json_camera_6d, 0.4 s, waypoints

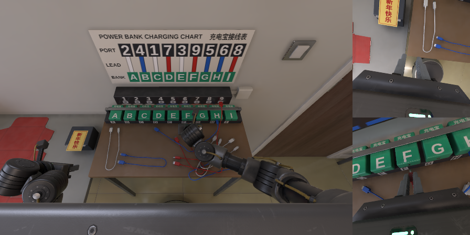R 64 41 835, 0 -15 99, 100 0 0, 11. L -408 193 616, 3 19 98, 100 7 -5, 27. Base. Head 0 56. Camera 771, 0 -56 -83
{"right": {"position": [0.064, 0.041, 0.835], "rotation": [-0.003, -0.989, -0.146, 1.000, -0.003, 0.002], "gripper": 0.011}, "left": {"position": [-0.408, 0.193, 0.616], "rotation": [0.079, -0.979, 0.190, 0.996, 0.072, -0.047], "gripper": 0.027}, "base": [0.000, 0.000, 0.000], "head": [0.001, 0.978]}

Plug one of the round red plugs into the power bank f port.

{"right": {"position": [0.064, 0.029, 0.843], "rotation": [-0.003, -0.991, -0.137, 1.000, -0.003, 0.002], "gripper": 0.000}, "left": {"position": [-0.408, 0.193, 0.616], "rotation": [0.079, -0.979, 0.190, 0.996, 0.072, -0.047], "gripper": 0.027}, "base": [0.000, 0.000, 0.000], "head": [0.002, 0.978]}
